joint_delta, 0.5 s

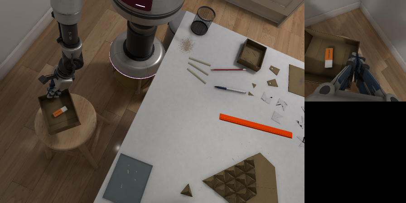R joints 14 97 75 -141 22 -11, 543 -192 594, 36 -34 -87, -68 -73 0, 2. Torso joints 128. Camera 790 243 1521, -40 -2 -92, -38 91 15

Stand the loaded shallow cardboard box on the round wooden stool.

R500501498498500502498 T446
